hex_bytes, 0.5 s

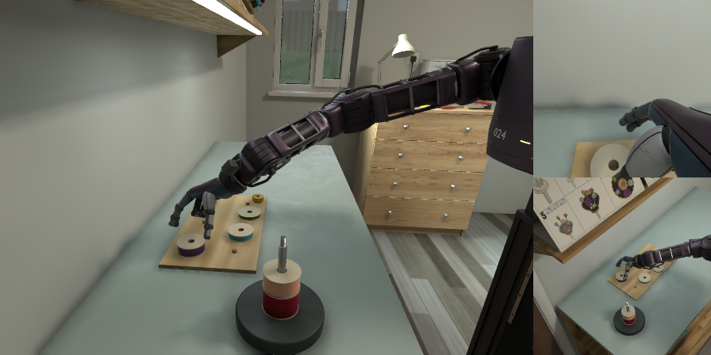R -146 337 562, -28 84 -47, -86 0 52, 76, tips 13 -5 105, 20 83 106, 6 84 105, -8 34 56, -18 33 50. Base. Camera 397, 1 37 93, 100 -2 0

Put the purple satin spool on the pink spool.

7957FA8AE7F680381C0CF800800800800800800800800800800800800800800800800800800
